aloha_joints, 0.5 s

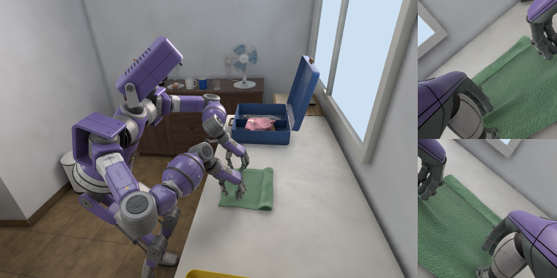R joints 102 46 -76 124 44 -81 67, 507 -96 40, 0 1 -100, 99 15 0, 27, tips 15 25 124, 21 68 125, 4 68 125, -13 68 122. L joints 107 41 -82 123 43 -83 74, 504 69 39, 0 0 -100, -99 12 0, 28, tips 15 -26 124, 21 -68 125, 4 -69 126, -12 -68 122. Torso joints 341. Base. Camera 631 -801 690, -24 84 -49, 97 23 -7
[1.861, 0.720, -1.436, 2.147, 0.750, -1.455, 1.300, 0.29, 0.015, -0.026, 0.124, 0.021, -0.068, 0.125, 0.004, -0.069, 0.126, -0.012, -0.068, 0.122, 1.780, 0.804, -1.330, 2.156, 0.769, -1.419, 1.168, 0.28, 0.015, 0.025, 0.124, 0.021, 0.068, 0.125, 0.004, 0.068, 0.125, -0.013, 0.068, 0.122, 0.341, 0.000, 0.000, 0.000]

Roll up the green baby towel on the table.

[1.859, 0.726, -1.455, 2.176, 0.740, -1.462, 1.316, 0.29, 0.015, -0.026, 0.124, 0.021, -0.068, 0.125, 0.004, -0.069, 0.125, -0.012, -0.068, 0.122, 1.762, 0.816, -1.337, 2.199, 0.747, -1.432, 1.195, 0.28, 0.015, 0.026, 0.124, 0.021, 0.068, 0.126, 0.004, 0.068, 0.125, -0.013, 0.068, 0.122, 0.340, 0.000, 0.000, 0.000]
